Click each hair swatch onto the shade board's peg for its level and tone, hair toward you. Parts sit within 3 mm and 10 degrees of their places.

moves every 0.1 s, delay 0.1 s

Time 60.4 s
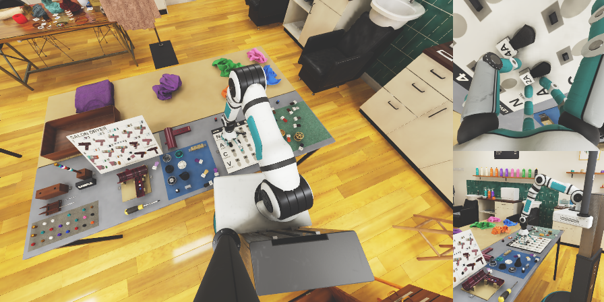C564 R506740388505600499411504454046t500467646i612464629m517525646r482524646l388463629e516583352

R501499499m500499500
hold
hold
R501493499
R502486499
R506479499500505500500
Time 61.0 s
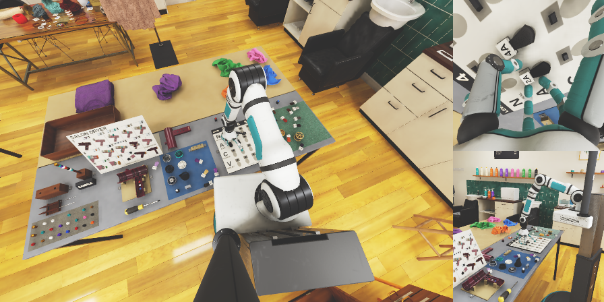C564 R506739388505600499411504454043t500469647i612464629m517523646r483523646l388463629e516582351

R513476500500512500500
R526479502500523500500
R538486503500534500500
R547492503500543501500
R551496504501547501500
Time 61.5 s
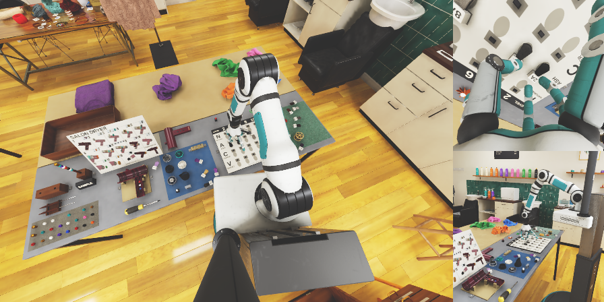C564 R516729389504600497401504486043t500469647i612464629m517523646r483523646l388463629e524574350

R553498503501548500500
R552499503500548500500
R552499503500549500500
R553500503501549500500
R553500503501549499500
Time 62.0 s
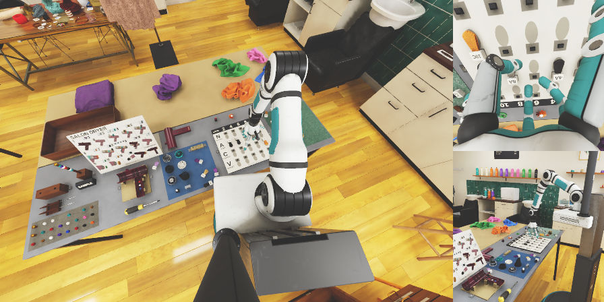C564 R543728392500600496428503569043t500469647i612464629m517523646r483523646l388463629e544573352

R552499504501548499500
R552499504501548499500
R552499503500549500500
R552499503500549500500
R552499504500549499500
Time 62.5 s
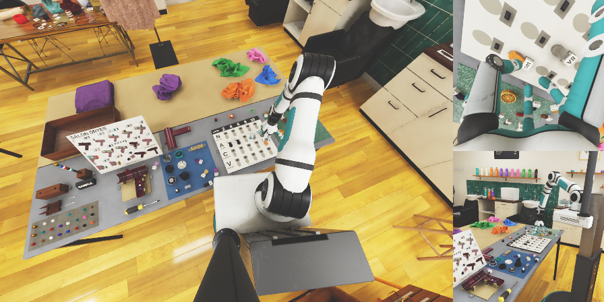C564 R571728394498600498512502599043t500469647i612464629m517523646r483523646l388463629e562574351

R551499503500549498500
R551499503500548498500
R551500504501548499500
R550501503500548499500
R543502503500541499500
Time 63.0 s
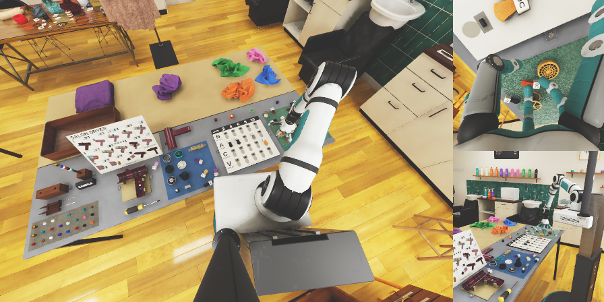C564 R599729397499600500586501551043t500469647i612464629m517523646r483523646l388463629e578579347

R534504502500533499500
R523505501500522499500
R513505500500513499500
R505503500
hold
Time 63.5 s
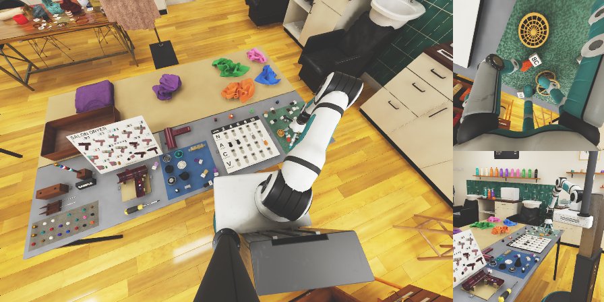C564 R616731398500600500600500499043t500469647i612464629m517523646r483523646l388463629e585586346

hold
hold
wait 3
R498499499
hold
hold
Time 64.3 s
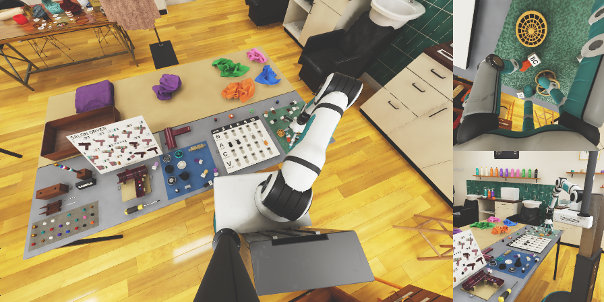C564 R616732398500600500600500498043t500469647i612464629m517523646r483523646l388463629e586587346

hold
R499507503
R499516507
R499521507
R499519505
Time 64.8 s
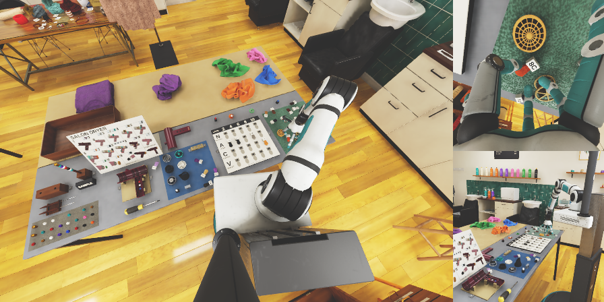C564 R616735400500600500600500498043t500469647i612464629m517523646r483523646l388463629e586590347

R499515501
R499511499
R500506499
R500503499
hold
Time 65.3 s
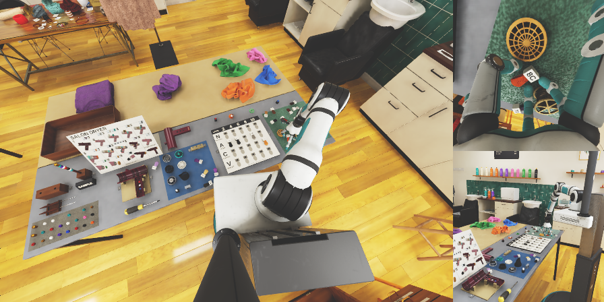C564 R615743401500600500600500498043t500469647i612464629m517523646r483523646l388463629e586598349

hold
hold
Rt500513502m495492501r506493501
Rt500519498m492488497r508489497
Rt500521495m491488495r509488496
Rt500526489m489486492r509487494
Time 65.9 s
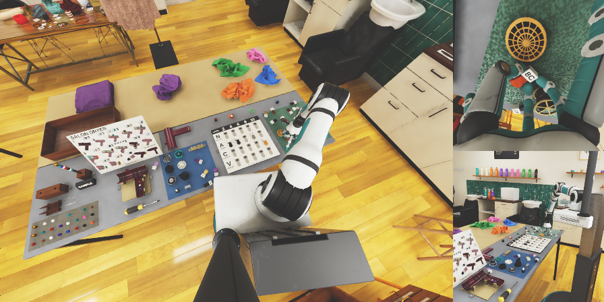C564 R615744401500600500600500498025t500481648i612464629m513518647r488517646l388463629e586598349

Rt500525488m489484490r509487493
Rt500525488r509486492
Rt500527484m491482489r509485491
hold
hold
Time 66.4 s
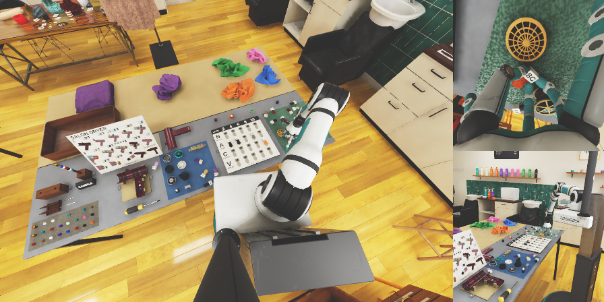C564 R615743401500600500600500498023t500485648i612464629m511520647r489517646l388463629e586598349

R499493499t500526484m491481489r508483490
R499486499
R497478499
R492473497500499500500
R477473494500497500500
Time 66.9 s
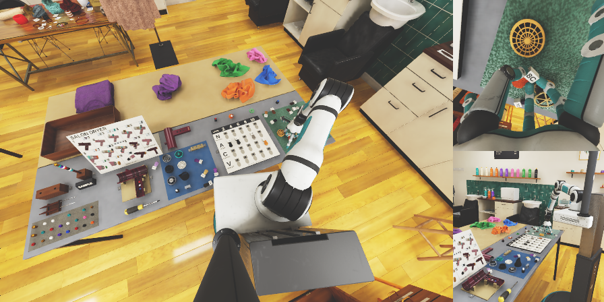C564 R614737401500600500600500498023t500486648i612464629m512521647r490518646l388463629e585593348

R462477490500494500500
R449485488500493500500
R442492486500492501500
R438497485500491501500
R439499485500491500500
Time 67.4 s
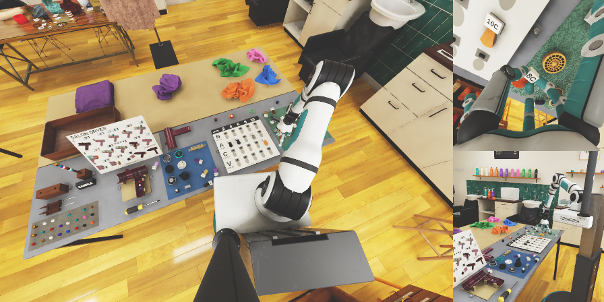C564 R591728396500600500599500510023t500486648i612464629m512521647r490518646l388463629e574578348

R439500484499491500500
R440500485499492501500
R449501487500493501500
R460502489500494501500
R474503493500496501500
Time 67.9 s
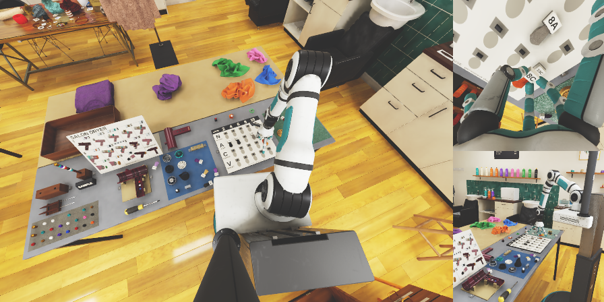C564 R560729388500600500597500525023t500486648i612463629m512521647r490518646l388463629e556572350

R485503496500498501500
R494502498
hold
hold
hold
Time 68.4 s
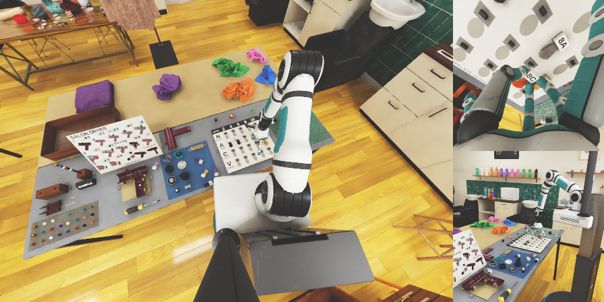C564 R554730387499600500596501528023t500486648i612464629m512521647r490518646l388463629e551572351

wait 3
R501500499
hold
hold
R501499499
hold
R501500499
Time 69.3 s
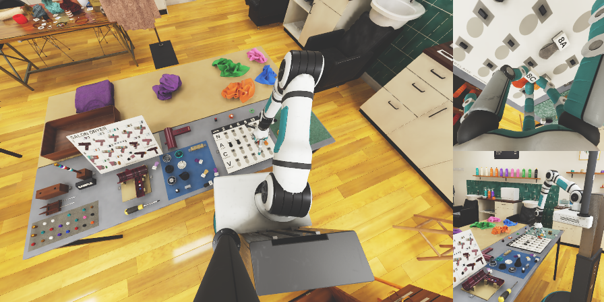C564 R555730387499600500596501528023t500486648i612464629m512521647r490518646l388463629e552572351

R500507499499501499500
R500514499
R499516499499501499500
R500514500
R500510499
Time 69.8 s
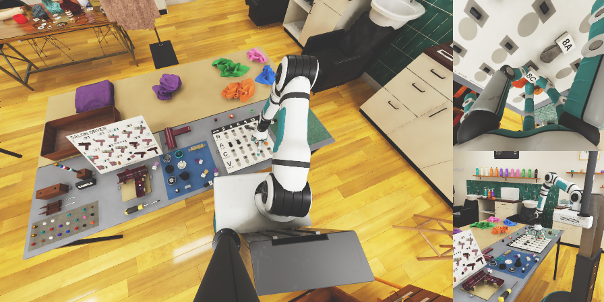C564 R554736387501600498596500526023t500486648i612464629m512521647r490518646l388463629e551577353

R500506498
R500504499
R501505499
R501507499
R500510499
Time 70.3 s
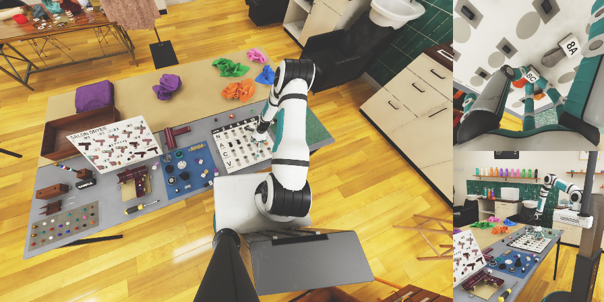C564 R554740387501600498596500527023t500486648i612464629m512521647r490518646l388463629e551580355

R500513499
R500516499
R500516499
R501514498
R501509499
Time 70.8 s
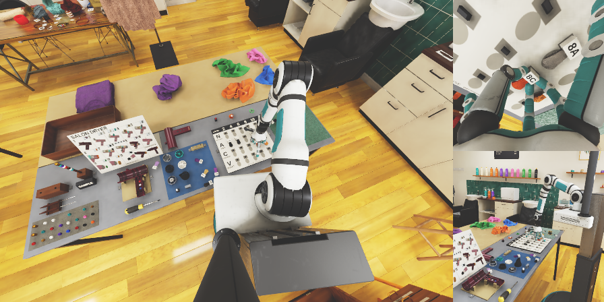C564 R554741388501600499596499527023t500486648i612464629m511520646r490518645l388463629e551582357

R501502499
R501499499
R501497499
hold
hold
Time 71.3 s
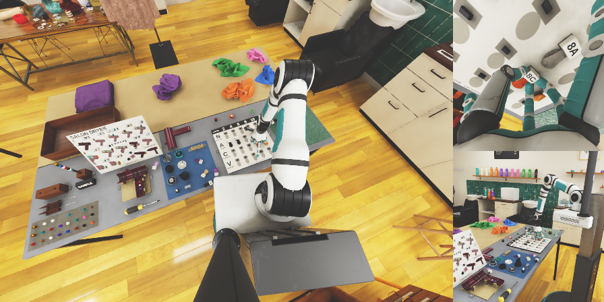C564 R554740387501600498596500527023t500486648i612464629m512520647r490518646l388463629e551581355

hold
Rt500498497m504506500r495507499
Rt500488498m506509500
Rt500488498m505508499r495507499
Rt500488497r494508500
R500499498t500487499m501498500r497502501
Rt500493501m500496501r499499502
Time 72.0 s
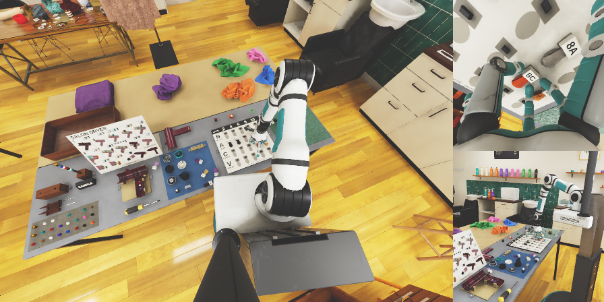C564 R554740387501600498596500527043t500474646i612464629m517528646r485525645l388463629e551581355

Rt500498502
Rt500502501m499497500
Rm500498500r500498500
Rt500502500
Rt500501500
hold
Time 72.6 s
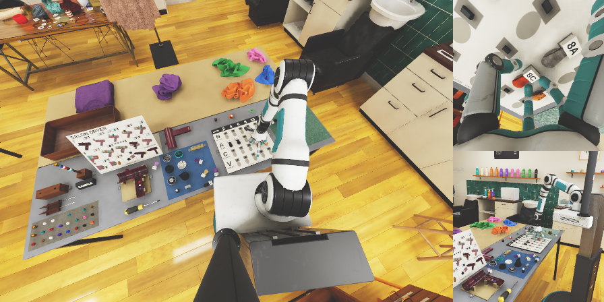C564 R554740387501600498596500527043t500469647i612464629m517523647r483523647l388463629e551581355

R501498499
R501491499
R500482499
R500472500
R500466499
R501469499
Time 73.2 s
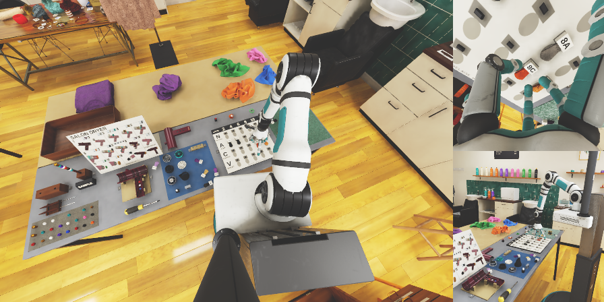C564 R554731387501600499596500527043t500469647i612464629m517523647r483523647l388463629e551574352

R501477499
R500488500
hold
hold
hold
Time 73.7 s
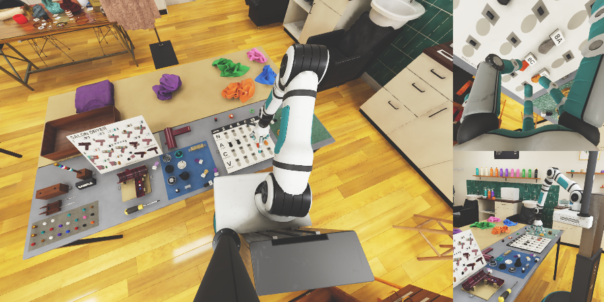C564 R554723387501600498596500527043t500469647i612464629m517523647r483523647l388463629e550566348

R501499499
hold
R501498499e500501498
Re499502495
Re499503494
Re499503493
Re499504492
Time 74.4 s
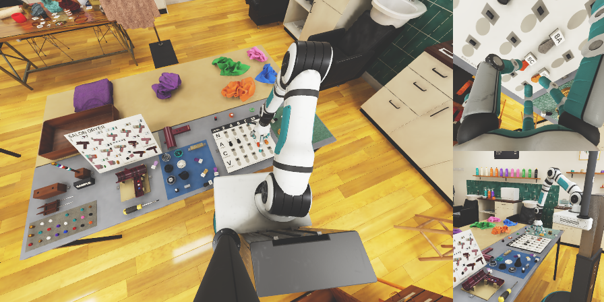C564 R554719387501600498596500527043t500469647i612464629m517523647r483523647l388463629e550563346

Re499505490
Re499506489
Re499506488
Re499507488
Re499507488
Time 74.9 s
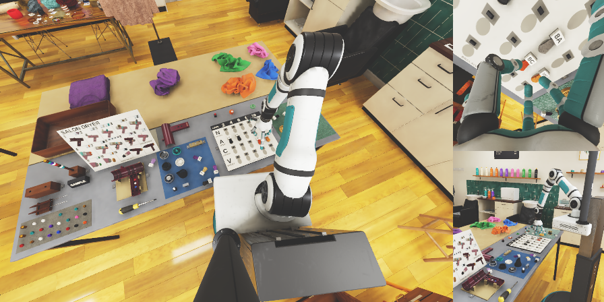C564 R554709387501600498596500527043t500469647i612464629m517523647r483523647l388463629e550555341

Re499507488
Re499507489
R500500499e499507490
Re499507492
Re499506493
